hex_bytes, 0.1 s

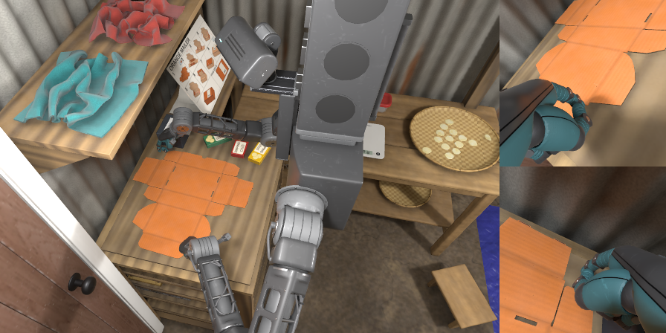R -332 1155 946, 12 99 -7, -88 14 46, 0, tips 33 80 94, 29 111 121, 6 39 67, -10 38 59. L -186 1154 486, 10 99 -9, 71 -14 -69, 0, tips 33 -78 94, 29 -110 122, 5 -40 64, -10 -38 59. Base. Camera 1216, -1 80 60, 100 2 0

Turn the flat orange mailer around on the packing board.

80A817871800800800FFF8008008008008008008008008008008008007F9809876800800800FFF800800800800800800800800800800800800800800800
